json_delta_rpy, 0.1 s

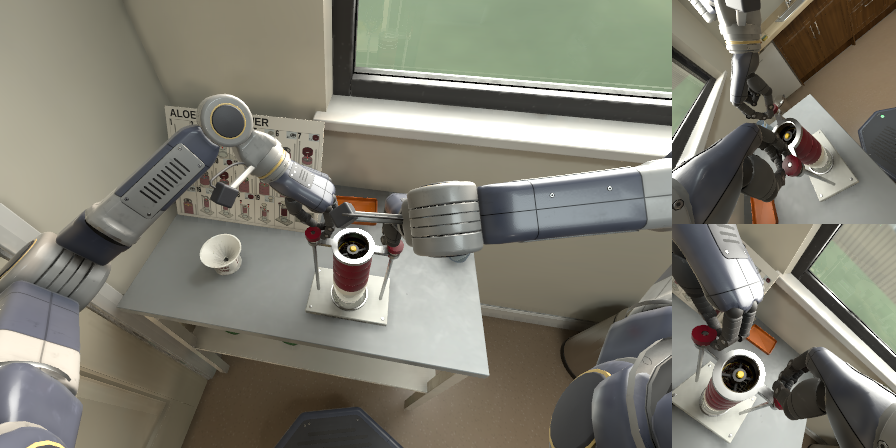R 408 -132 245, 1 1 -100, 99 -16 0, 0, tips 27 50 117, 22 55 123, 6 62 125, -10 43 56, -22 42 51. L 449 4 243, 1 -1 -100, 24 97 -1, 1, tips 5 -44 119, 24 -66 125, 6 -55 122, -10 -43 56, -22 -42 51. Base. Head -5 52. Camera 116 -7 683, 61 -6 -79, -9 -100 0

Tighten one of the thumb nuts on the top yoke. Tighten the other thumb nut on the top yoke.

{"right": {"position": {"x": 0.5, "y": 1.1, "z": 0.3}, "rotation": {"roll": 0.2, "pitch": -0.1, "yaw": 1.8}, "grip": 0.09, "thumb": {"thumb_x": -1.8, "thumb_y": -16.1, "thumb_z": 4.2}, "index": {"index_x": 0.8, "index_y": 10.2, "index_z": 2.4}, "middle": {"middle_x": -0.1, "middle_y": 10.6, "middle_z": 3.2}, "ring": {"ring_x": 0.0, "ring_y": -1.0, "ring_z": 4.0}, "little": {"little_x": 0.5, "little_y": -1.8, "little_z": 4.6}}, "left": {"position": {"x": -0.7, "y": 0.6, "z": 0.5}, "rotation": {"roll": 0.0, "pitch": 0.2, "yaw": 2.3}, "grip": 0.05, "thumb": {"thumb_x": -3.0, "thumb_y": 5.4, "thumb_z": 0.3}, "index": {"index_x": -0.1, "index_y": -5.5, "index_z": 0.0}, "middle": {"middle_x": 0.0, "middle_y": -3.5, "middle_z": 0.0}}}
